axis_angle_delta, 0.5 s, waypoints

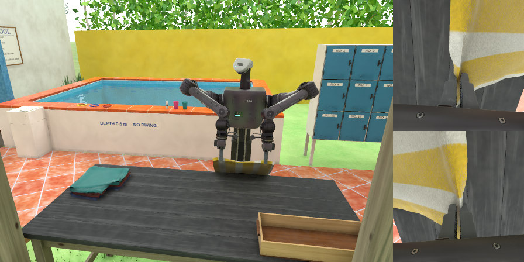R 471 -128 201, 14 0 -99, 99 0 14, 4. L 471 136 200, 14 0 -99, -99 0 -14, 5. Base. Camera 1933 -43 898, -93 -15 -34, -16 99 -1

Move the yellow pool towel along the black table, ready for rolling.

right position: 0.0 0.0 0.0; rotation: 0.05 1.00 0.04 0.1; gripper: 0.4
left position: -0.1 -0.1 0.0; rotation: 0.94 -0.34 0.02 0.4; gripper: 0.4
base: 10.0 -0.1 -0.1
